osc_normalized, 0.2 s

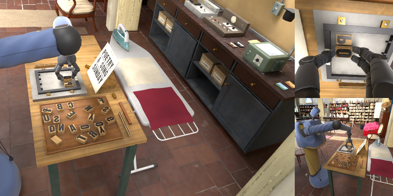R 669 116 936, -1 0 -100, -100 -3 1, 46, tips 0 -35 176, 15 33 178, -15 33 178. Base. Camera 506 -1172 1917, 40 65 -64, 91 -38 18

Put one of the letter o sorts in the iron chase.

[0.004, 0.010, -0.063, -0.010, -0.006, -0.001, 0.59, 0.000, 0.000, 0.000, 0.000, 0.000, 0.000, 0.000, 0.000, 0.000, 0.000, 0.000, 0.000]
